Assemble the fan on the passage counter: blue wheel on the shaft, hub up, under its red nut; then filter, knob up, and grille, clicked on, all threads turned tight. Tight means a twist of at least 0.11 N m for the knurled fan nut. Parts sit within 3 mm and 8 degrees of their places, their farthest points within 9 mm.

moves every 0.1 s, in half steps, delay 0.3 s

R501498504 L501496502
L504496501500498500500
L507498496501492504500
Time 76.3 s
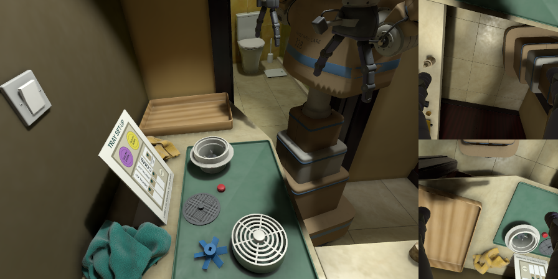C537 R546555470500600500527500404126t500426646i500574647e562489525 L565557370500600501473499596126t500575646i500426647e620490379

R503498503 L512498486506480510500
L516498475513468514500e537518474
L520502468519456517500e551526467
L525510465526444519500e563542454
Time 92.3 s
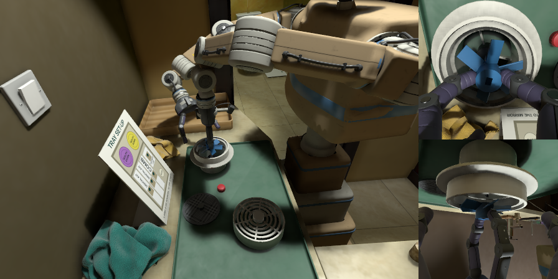C537 R480620423543560433584500554124t500429646i500569647e510555491 L489623410500600500505500400023t500521645i500481646e519533369

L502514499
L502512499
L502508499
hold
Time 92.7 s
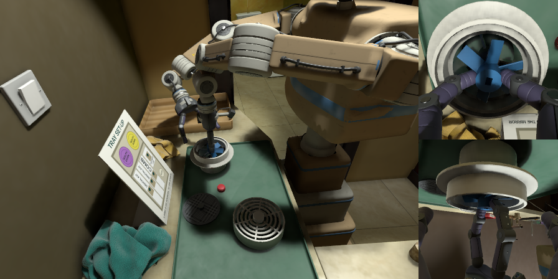C537 R480620423543560433584500554124t500429646i500569647e510555491 L489627410500600500505500400023t500521645i500481646e519536369

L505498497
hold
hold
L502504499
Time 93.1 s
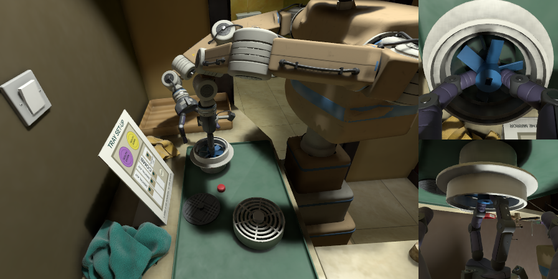C537 R480620423543560433584500554124t500429646i500569647e510555491 L489629410500600500505500400023t500520645i500481646e518538369

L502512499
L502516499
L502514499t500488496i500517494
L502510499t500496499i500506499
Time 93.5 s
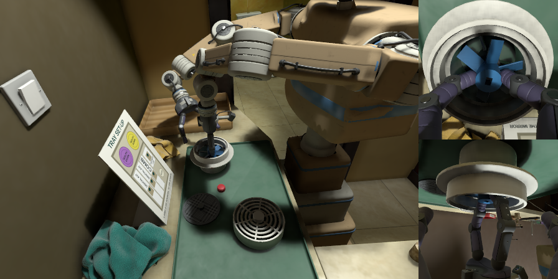C537 R480620423543560433584500554124t500429646i500569647e510555491 L489630410500600500505500400023t500520645i500481646e518538369

L505506497t500501500i500499500
Lt500503500i500497500
L502500499t500505500i500496500
Lt500506500i500494500
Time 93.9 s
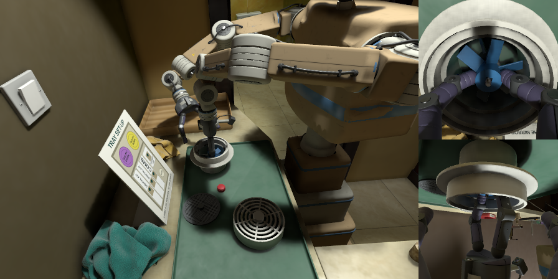C537 R480620423543560433584500554124t500429646i500569647e510555491 L489633410500600500505500400024t500521646i500480646e518541370

Lt500504500
L504494499i500497500
L504476499
L503456497
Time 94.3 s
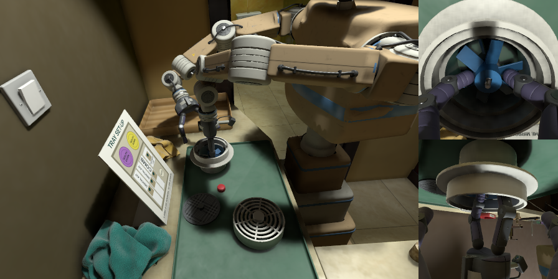C537 R480620423543560433584500554124t500429646i500569647e510555491 L489634410500600500505500400034t500526646i500475647e518541370

L504436491500502500500
L506428483500506500500t500501500i500499500
L509444461500530500500e507450463
L513470437500556500500
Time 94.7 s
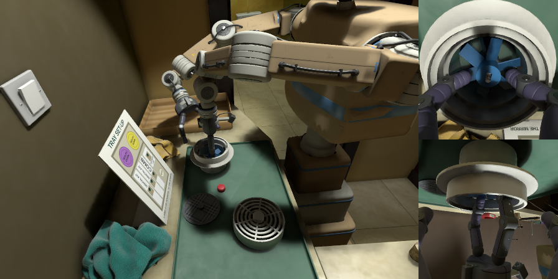C537 R480620423543560433584500554124t500429646i500569647e510555491 L489629410500600500505500400038t500528646i500473647e518538369

L516494417500574498500
L518510408499580498500
L518524410498582500500
L515532421500580500500
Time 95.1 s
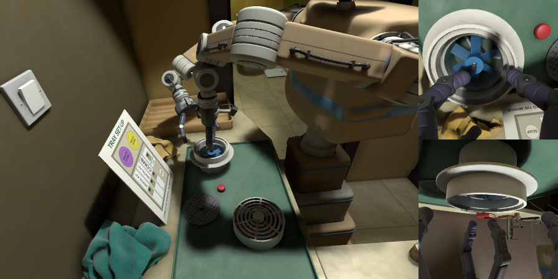C537 R480620423543560433584500554124t500429646i500569647e510555491 L491618400499600500476500403040t500529646i500472647e520527355

L512546441499580498500
L509554461498574500500
L505548481500556500500e492532492
L504536493500538500500e491530502
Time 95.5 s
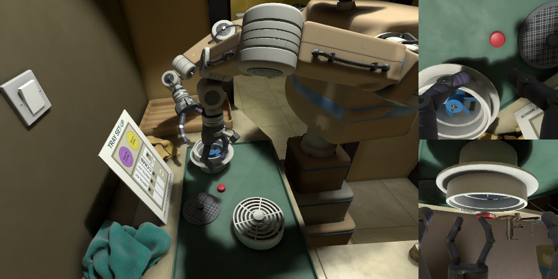C537 R480620423543560433584500554124t500429646i500569647e510555491 L493623383499600500429500429040t500529646i500472647e521526343

L504518499500520502500e494522501
L504504501500506502500e497510503
hold
hold
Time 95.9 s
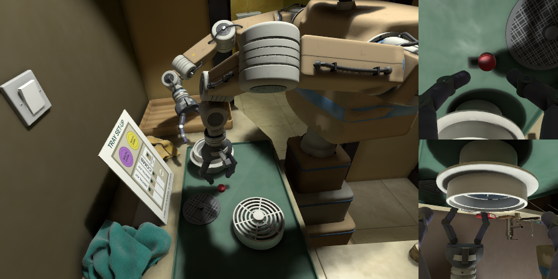C537 R480620423543560433584500554124t500429646i500569647e510555491 L494634378500600500406500466040t500529646i500472647e520532341

hold
hold
L501496502
hold
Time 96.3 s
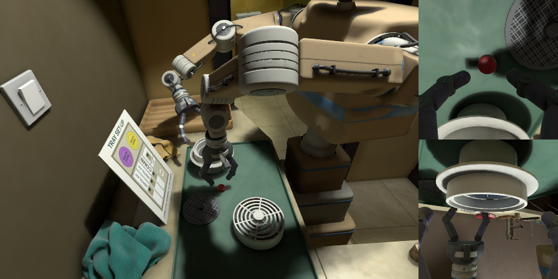C537 R480620423543560433584500554124t500429646i500569647e510555491 L494635378500600500405500468040t500529646i500472647e520532341

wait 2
R510506492 L502510500
R514516483 L502524500
R518526476 L502530500
R519532474 L500530500
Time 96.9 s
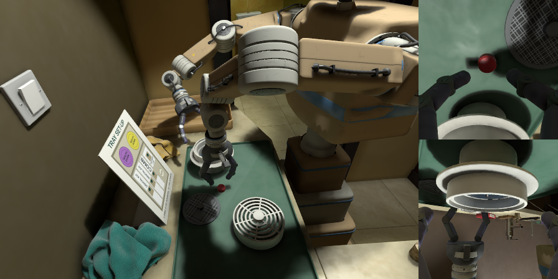C537 R480620423543560433584500554124t500429646i500569647e510555491 L494635378500600500405500468040t500529646i500472647e520532341

R513532482 L502526500
R508526494 L502520500
R506520501 L502510500
R503512503 L502504500t500496500i500505500
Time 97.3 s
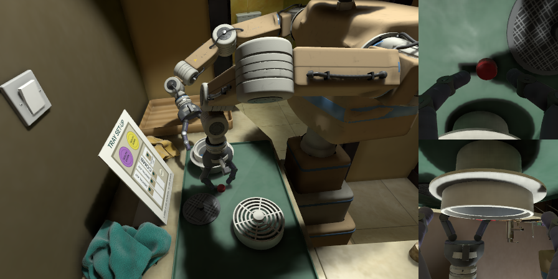C537 R483627418543560433584500554124t500429646i500569647e511561487 L494642378500600500405500468040t500529646i500472647e518538342

R503506503 L504500501500496500500
L504498501500492500500t500496500i500505500
R505500503 L502498500500490500500t500496500i500505500
L500498500500492500500t500496500i500505500
